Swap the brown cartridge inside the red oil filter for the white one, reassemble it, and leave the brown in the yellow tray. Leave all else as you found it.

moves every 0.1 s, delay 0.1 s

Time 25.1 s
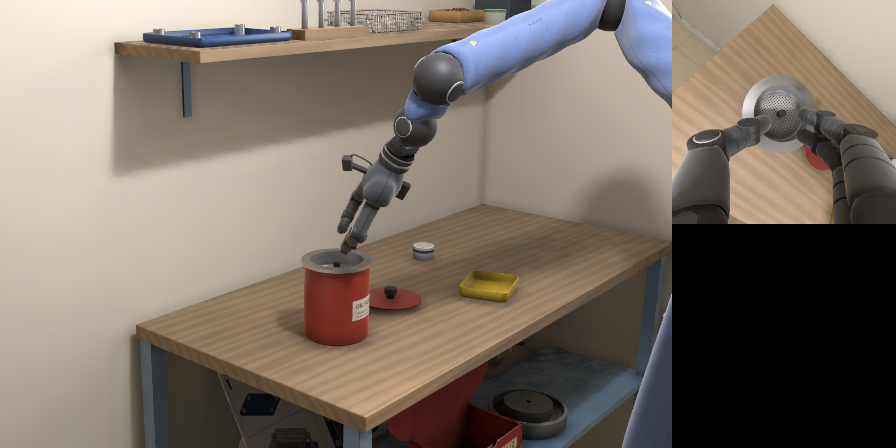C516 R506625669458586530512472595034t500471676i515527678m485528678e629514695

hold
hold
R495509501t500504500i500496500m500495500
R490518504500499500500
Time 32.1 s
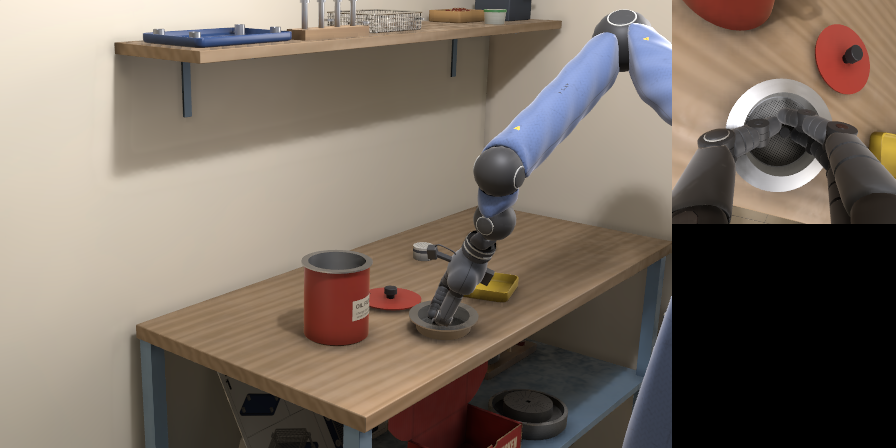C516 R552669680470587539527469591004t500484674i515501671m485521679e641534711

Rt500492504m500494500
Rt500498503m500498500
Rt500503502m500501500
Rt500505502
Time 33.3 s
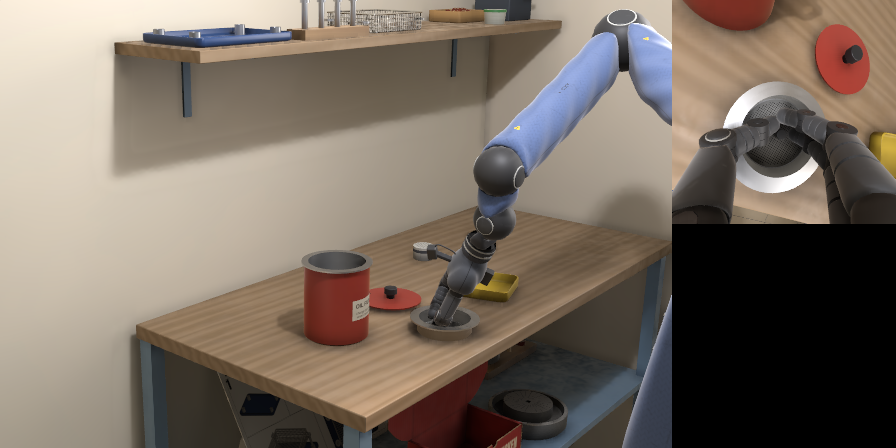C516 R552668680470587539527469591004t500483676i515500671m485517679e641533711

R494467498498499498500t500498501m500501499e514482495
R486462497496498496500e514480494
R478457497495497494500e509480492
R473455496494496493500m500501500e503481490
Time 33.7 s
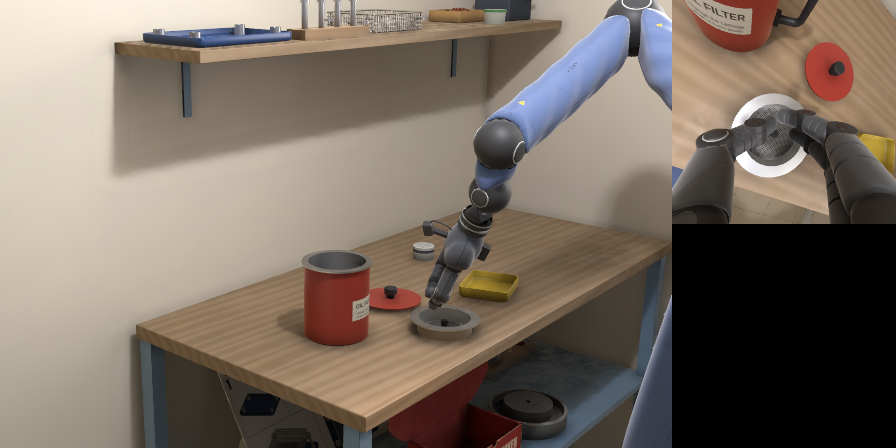C516 R549655680472589536525470592007t500479677i515500671m485518678e646525708

R472455495493496493500e499482489
R470457495492496492500
R466460495492496492500
R460466494492496492500
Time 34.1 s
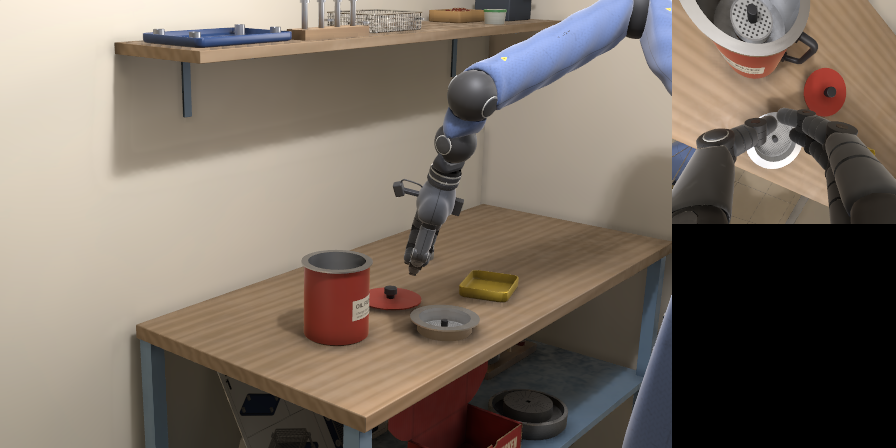C516 R537636678480595525517478596007t500480677i515500671m485518678e644516703

R456472493493496492500
R453478492493496493500
R452482492493496493500e453497475
R451488492493496493500e449490464
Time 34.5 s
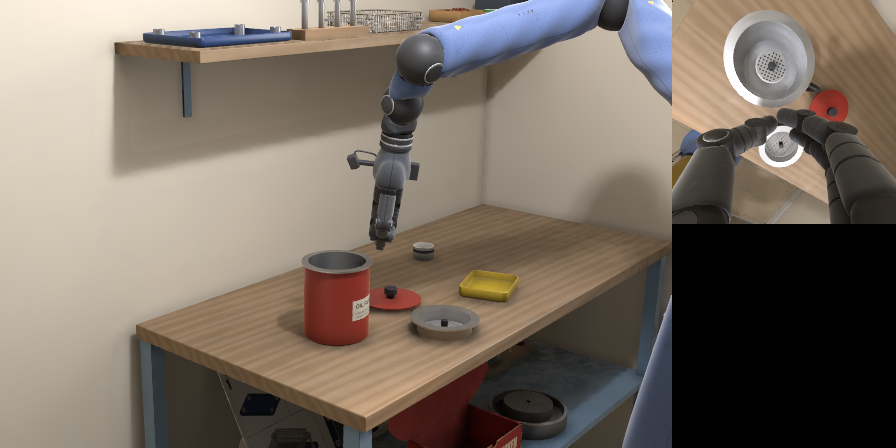C516 R519624676490599513509488599007t500480677i515500671m485518678e630513695

R452493492494497493500e447493461
R464503494496498496500e459504475
R482514497498499498500
R496513500
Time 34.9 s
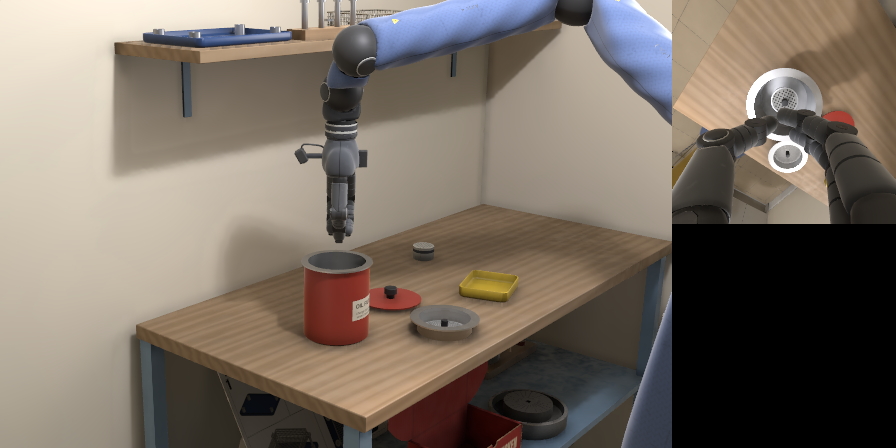C516 R500622673500600503503497600007t500480677i515500671m485518678e609511680

R501506500
hold
hold
hold
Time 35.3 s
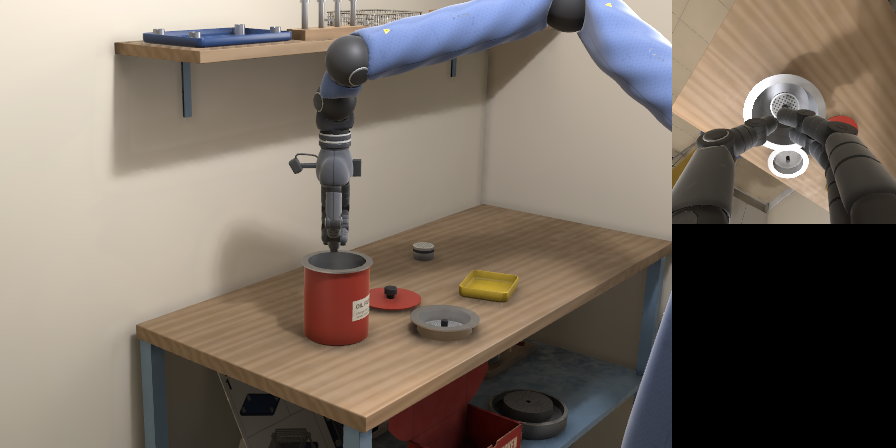C516 R499626673500600503503497600007t500480677i515500671m485518678e607513681

hold
hold
R500499500
hold
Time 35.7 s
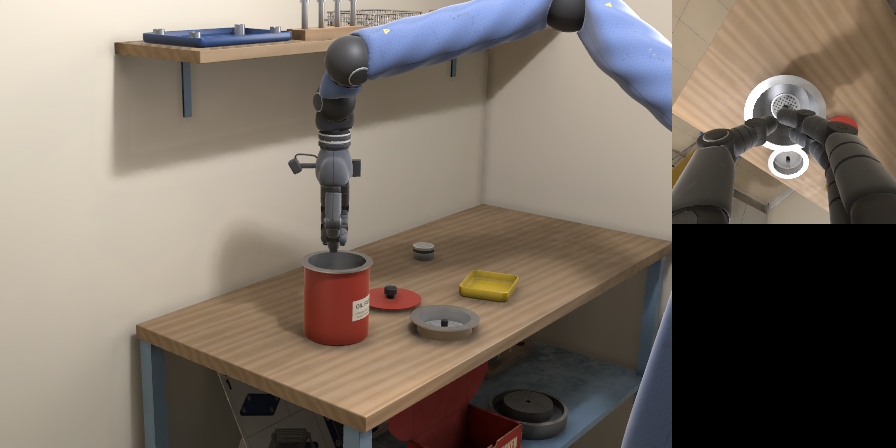C516 R499626673500600503503497600007t500480677i515500671m485518678e607513681

hold
hold
R500509498
R499520499500499500500
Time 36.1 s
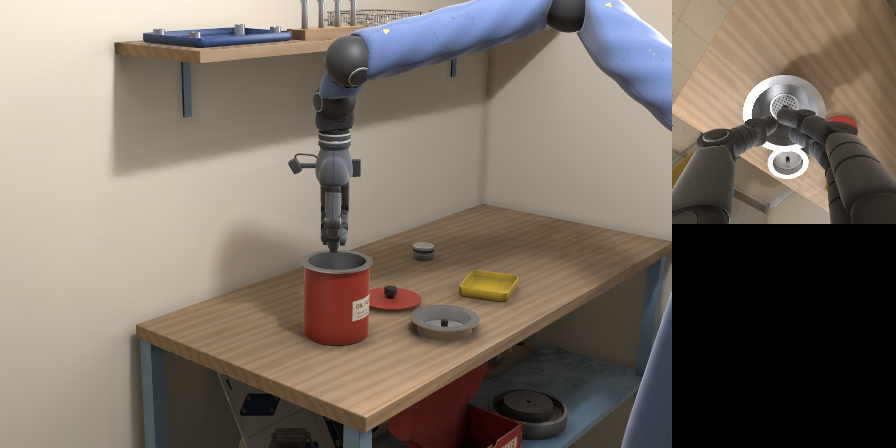C516 R498627673500600503503497600007t500480677i515500671m485518678e607513681

R499527500
R499527500
R500522499
R501516499
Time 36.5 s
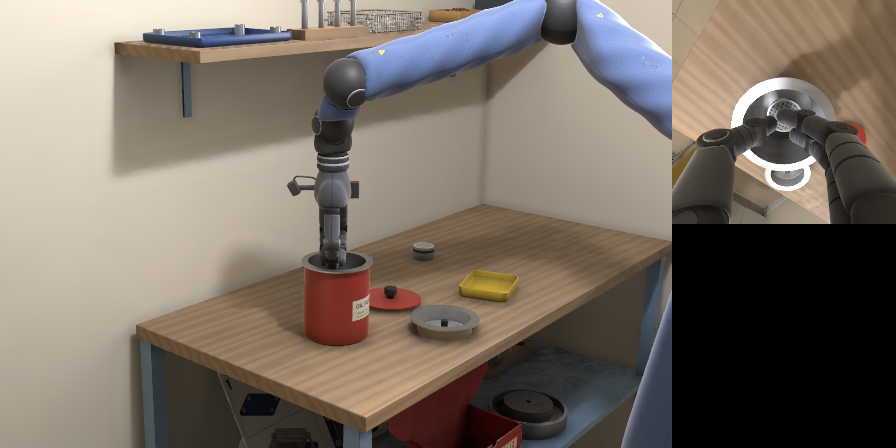C516 R498638674501600503502497600007t500480677i515500671m485518678e604519683

R501512499
R500510499
R500506498
hold
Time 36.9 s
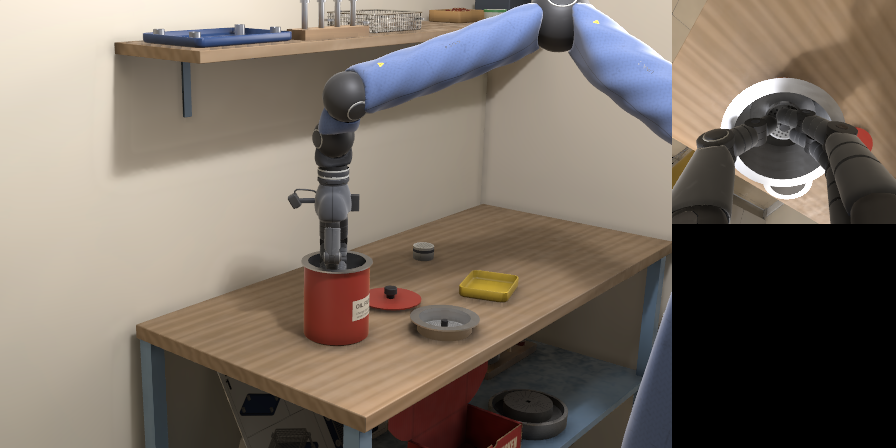C516 R498644674500600503502497600007t500480677i515500671m485518678e603522685

hold
Rt500504500m500494498
Rt500507498
Rm500494498
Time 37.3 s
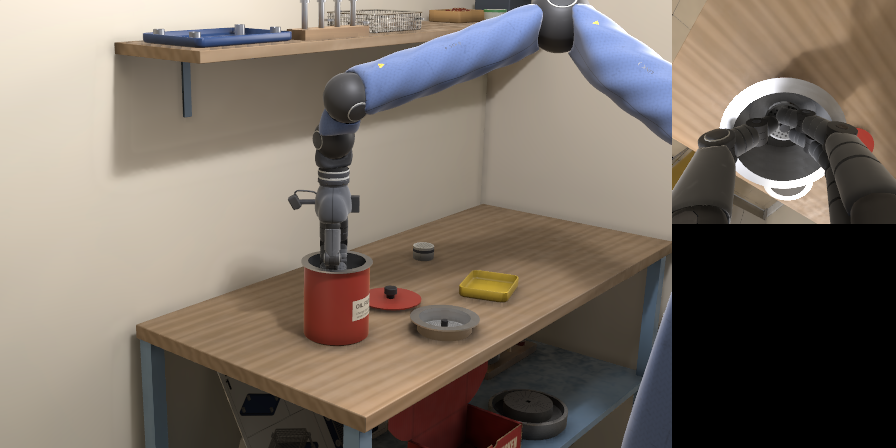C516 R498644674500600502502498600003t500482677i515500671m485516677e603523686

Rt500504498m500494497
Rt500504499
hold
Rm500495499
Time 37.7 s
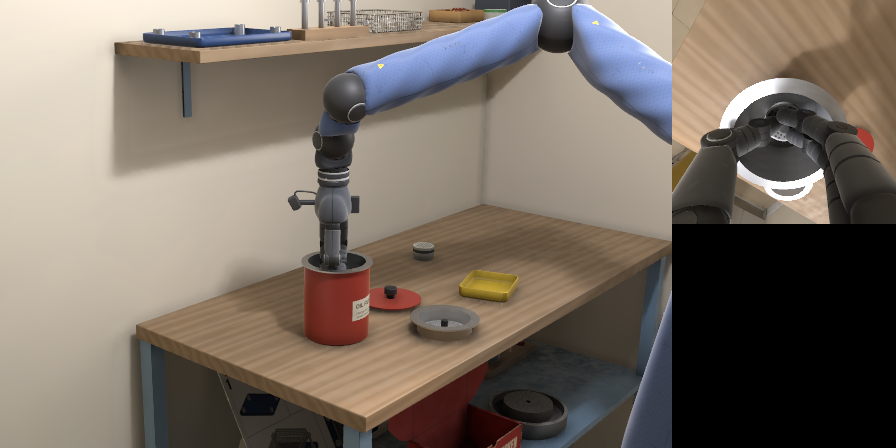C516 R498644674500600503502497600000t500485676i515500671m485513676e603523685

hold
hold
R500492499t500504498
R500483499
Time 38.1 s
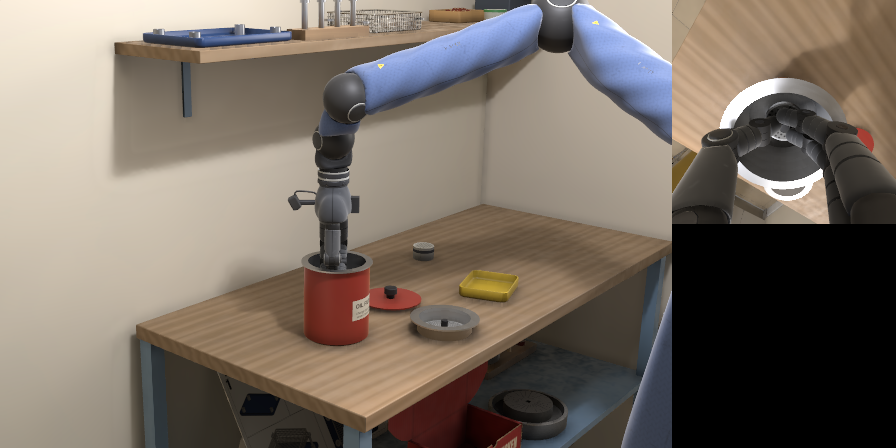C516 R498644674500600503502497600000t500485676i515500671m485513677e603523685

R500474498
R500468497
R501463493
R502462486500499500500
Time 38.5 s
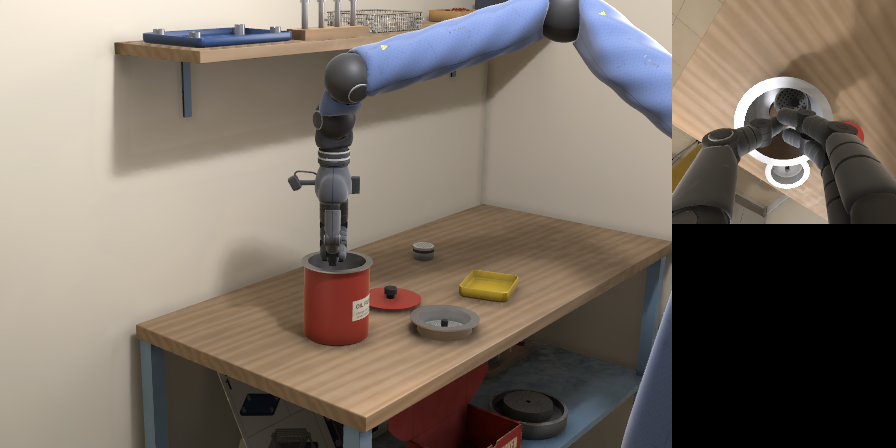C516 R498633674500600503502497600000t500487675i515500671m485509675e605518683

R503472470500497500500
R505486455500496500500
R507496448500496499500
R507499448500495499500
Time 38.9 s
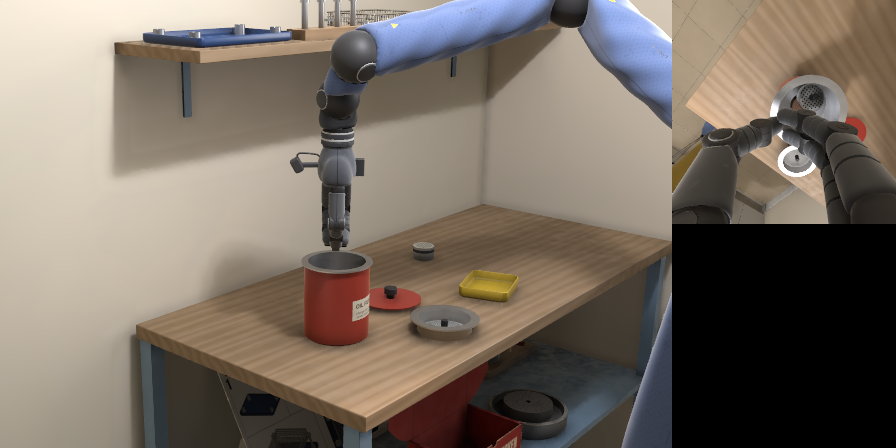C516 R500623659499600503498497600000t500488675i515500671m485509675e607511679

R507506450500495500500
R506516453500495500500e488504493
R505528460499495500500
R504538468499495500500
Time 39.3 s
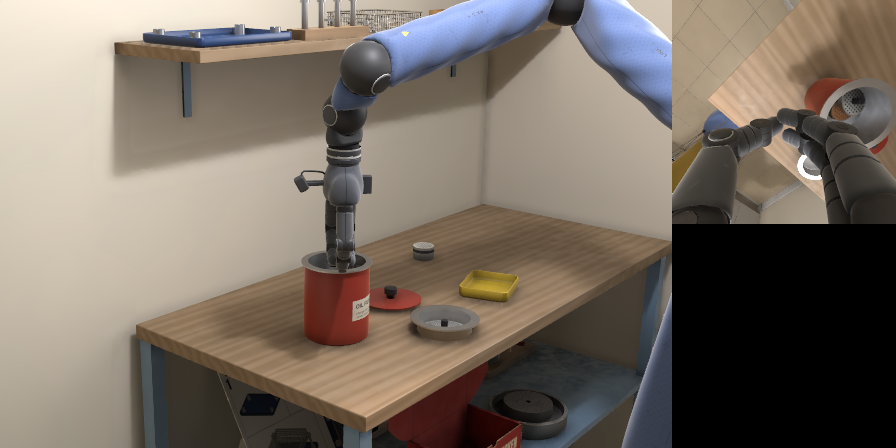C516 R502628639499600503490496599000t500488675i515500671m485509675e603510675

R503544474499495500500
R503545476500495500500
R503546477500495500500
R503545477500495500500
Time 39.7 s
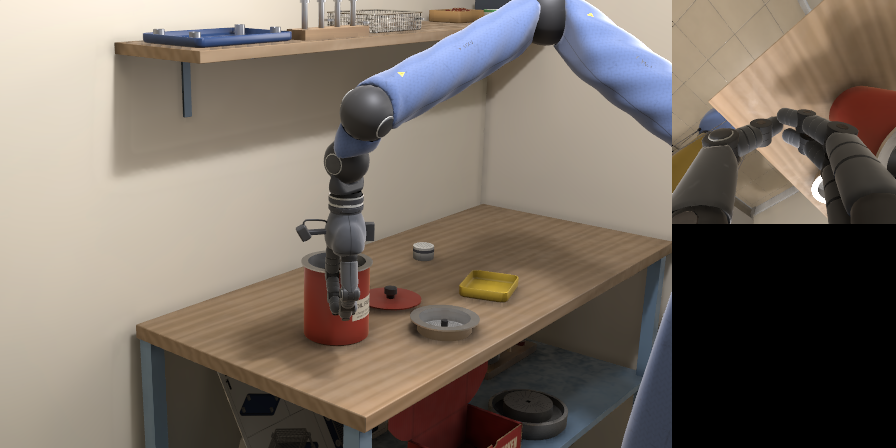C516 R504648628500600503483497598000t500488675i515500671m485509675e595519675

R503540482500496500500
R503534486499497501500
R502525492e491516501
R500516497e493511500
